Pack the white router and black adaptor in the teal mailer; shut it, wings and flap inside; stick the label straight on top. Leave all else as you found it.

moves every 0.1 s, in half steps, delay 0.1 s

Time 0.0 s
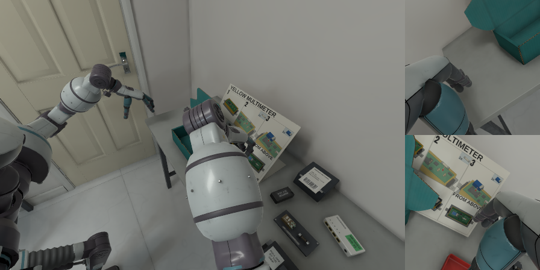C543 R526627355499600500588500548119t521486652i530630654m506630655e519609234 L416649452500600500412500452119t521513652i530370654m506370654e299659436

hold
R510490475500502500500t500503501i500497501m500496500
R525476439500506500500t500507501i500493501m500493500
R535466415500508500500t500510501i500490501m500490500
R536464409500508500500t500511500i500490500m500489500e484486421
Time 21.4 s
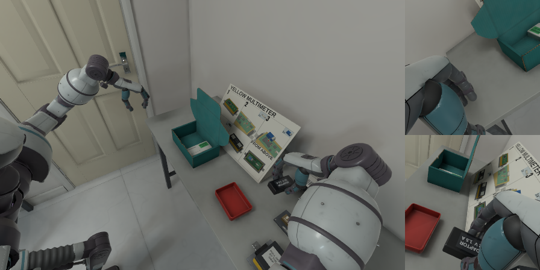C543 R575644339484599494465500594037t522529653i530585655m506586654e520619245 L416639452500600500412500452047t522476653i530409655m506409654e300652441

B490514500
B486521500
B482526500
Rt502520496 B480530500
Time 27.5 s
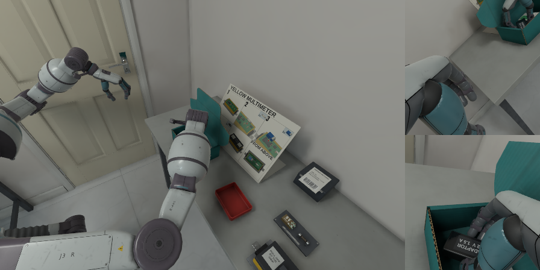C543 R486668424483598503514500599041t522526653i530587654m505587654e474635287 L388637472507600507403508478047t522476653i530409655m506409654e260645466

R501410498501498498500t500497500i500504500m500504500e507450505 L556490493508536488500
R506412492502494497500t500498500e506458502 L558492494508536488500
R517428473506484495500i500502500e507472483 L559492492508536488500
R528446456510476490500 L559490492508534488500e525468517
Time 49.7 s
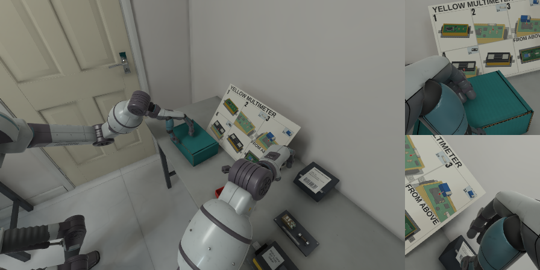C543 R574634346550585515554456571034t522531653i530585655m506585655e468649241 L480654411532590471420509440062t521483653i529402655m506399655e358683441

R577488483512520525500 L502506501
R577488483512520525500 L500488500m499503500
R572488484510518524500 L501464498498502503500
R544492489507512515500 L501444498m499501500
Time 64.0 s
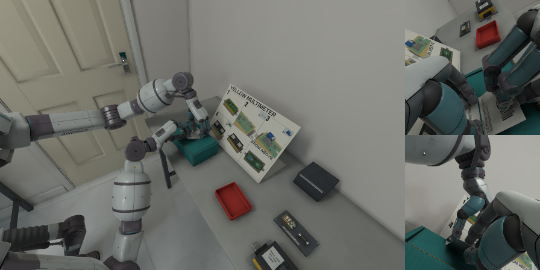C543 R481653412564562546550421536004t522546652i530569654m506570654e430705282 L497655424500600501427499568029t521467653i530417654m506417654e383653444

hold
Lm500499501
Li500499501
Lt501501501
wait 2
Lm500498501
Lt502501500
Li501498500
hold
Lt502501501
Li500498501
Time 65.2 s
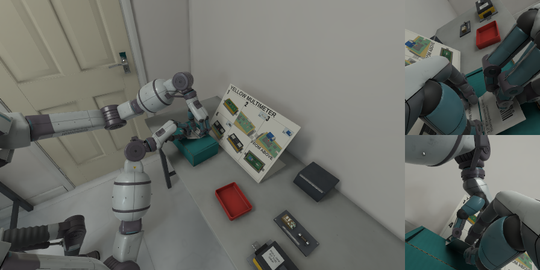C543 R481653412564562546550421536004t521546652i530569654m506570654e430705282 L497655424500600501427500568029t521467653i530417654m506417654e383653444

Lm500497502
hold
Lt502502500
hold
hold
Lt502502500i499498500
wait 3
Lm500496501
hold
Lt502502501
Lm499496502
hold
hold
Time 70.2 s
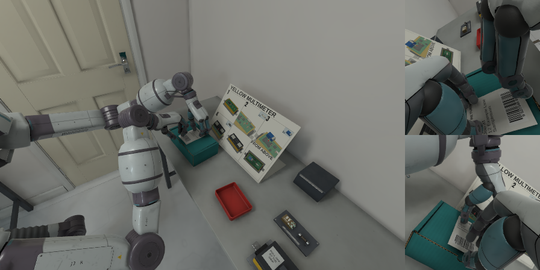C543 R473648406521597515578474557017t521540653i530576654m506577654e455676296 L497655423501600501427500568031t521468653i530417655m506416655e382654444

R523492467t500497500i500503500m500503500 L492520497t497502500i500497500m501496501
R543480430t500494500i500506500m500506500 L481520492m501495501
R553474413t500491500i500509500m500509500 L475520487501502503500
R552472414t500489500i500510500m500510500e519488430 L473518486t502505501
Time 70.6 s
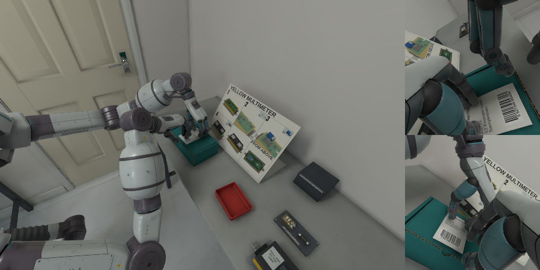C543 R479645397521597515578474557025t521536653i530581654m506581654e456675290 L495655422501600501427500568032t517467652i529415654m506414654e381655445

R553468420t500489500i500511500m500511500e519482433 L475518487498502503500t503504501i501500500
R555466424t500492500e518480439 L477520484t505503501
R557464425 L477518484m500499501
R559462424 L477518484t507502501
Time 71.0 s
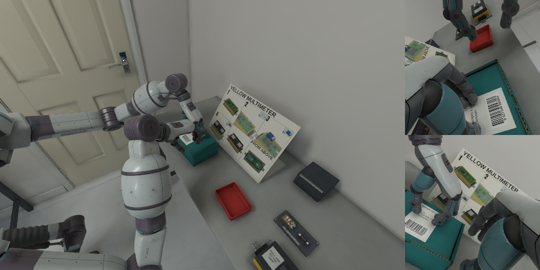C543 R490638379521596516578474557048t521524653i530592654m505593654e460672276 L490655419501600501427501569035t517469653i530414654m506413655e378658446

R558460426 L477520484
R557462428 L475520483t507502501m500500501
R557462428 L474520485
R557464432 L477520484t506501501
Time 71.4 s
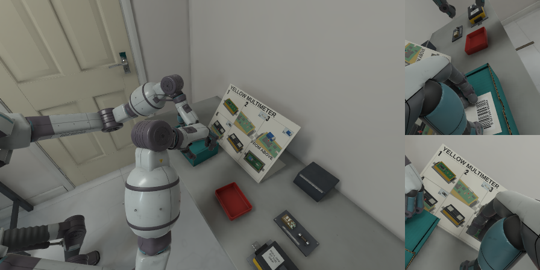C543 R503629363521597515578474557050t521523653i530593654m505593654e463668264 L485655415501600501427500569035t520470653i530414654m506414655e375660447

R537476457 L477520484m500499501
L479520485
L484520491
L494516498
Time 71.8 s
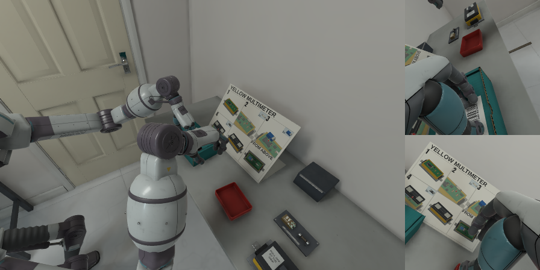C543 R509624355521597516578474557050t521523653i530593654m505593654e464664258 L481656412501600501428500569034t521469653i530414654m506415655e372662447

L498504499m500499501
L497488501
L489466512t500501500
L479446527t497499499m500500499
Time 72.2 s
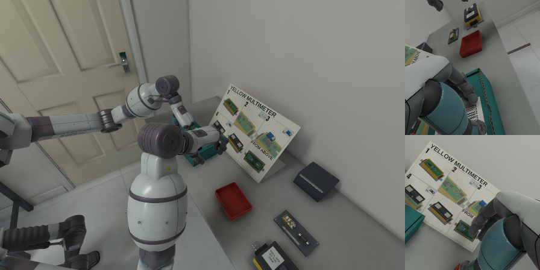C543 R509625355521597515578474557050t521523653i530593654m505593654e465664258 L480654412500600500428500569036t526470654i530414654m506414655e372662448

L466440542500498500500t496499499m500501499
L457444555500494500500
L450450562500488500500
L447456566499482502500
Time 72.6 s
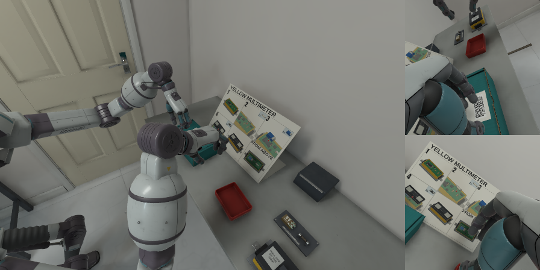C543 R509625355521597515578474557050t521523653i530593654m505593654e464664258 L472641422501600500425500566035t522469653i530414654m506414655e369657453

L446460565499480502500
L447462566502480501500
L446462567502478501500
L446464567499478502500
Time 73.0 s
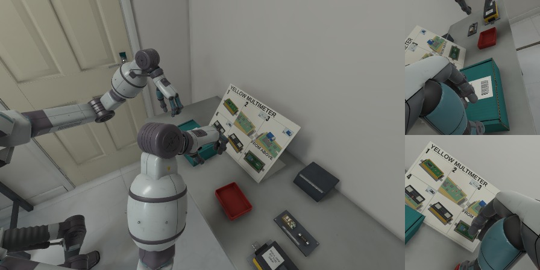C543 R509625355521597515578474557050t521523653i530593654m505593654e464664258 L460633437500600501416500554035t522469653i530414654m506414655e359653461

L445464566499478502500e445476535
L450466562500480500500e430456544
L468476539500488500500e448462532
hold
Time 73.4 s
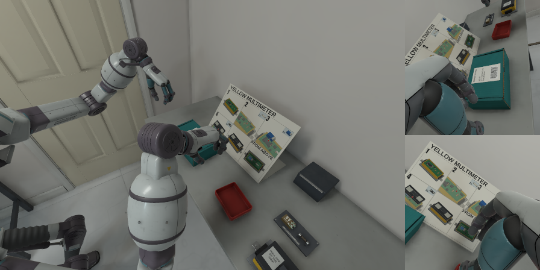C543 R509625356521597515578474557050t521523653i530593654m505593654e464664258 L449625450500600500409500540035t522469653i530414654m506414655e346647469

hold
L503504499502500501500
hold
hold
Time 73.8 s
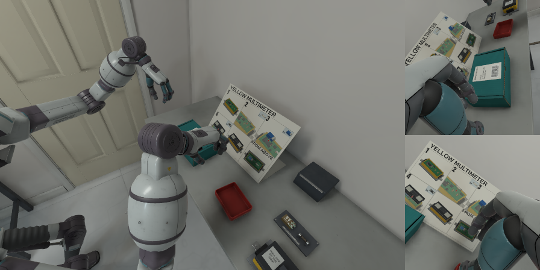C543 R509625355521597515578474557050t521523653i530593654m505593654e464664258 L449625450500600500408500540035t522469653i530414654m506414655e344645470

R498498499
R497498498 L499498502
R496498499
R497498501
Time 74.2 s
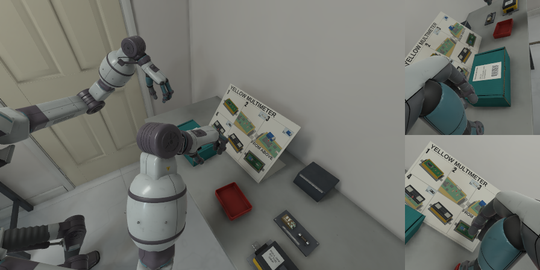C543 R508624355521597515578474557050t521523653i530593654m505593654e464664258 L448624451500600500408500540035t522469653i530414654m506414655e343645470

L498500499
hold
hold
hold
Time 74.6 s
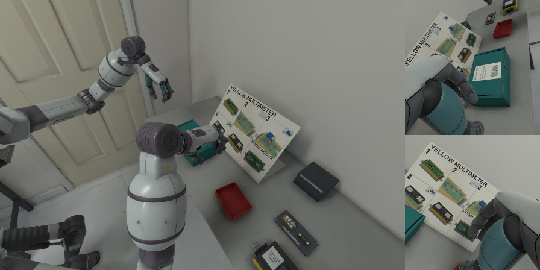C543 R508624355521597515578474557050t521523653i530593654m505593654e465664258 L448624451500600500408500540035t522469653i530414654m506414655e343645470

hold
hold
hold
hold
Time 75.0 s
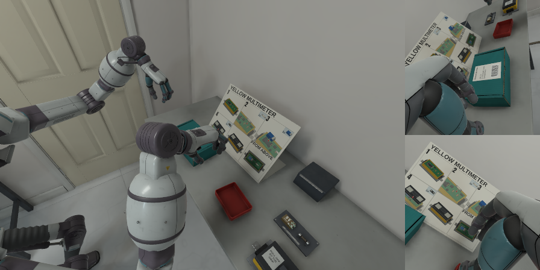C543 R508624355521597515578474557050t521523653i530593654m505593654e465664258 L448624451500600500408500540035t522469653i530414654m506414655e343645470

hold
hold
hold
hold
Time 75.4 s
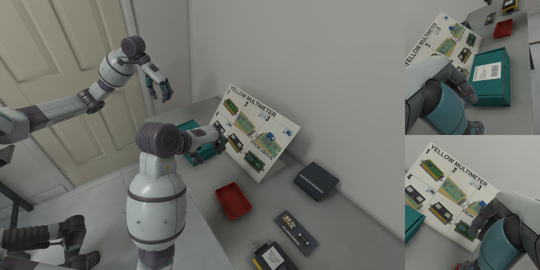C543 R508624355521597515578474557050t521523653i530593654m505593654e465664258 L448624451500600500408500540035t522469653i530414654m506414655e343645470

done
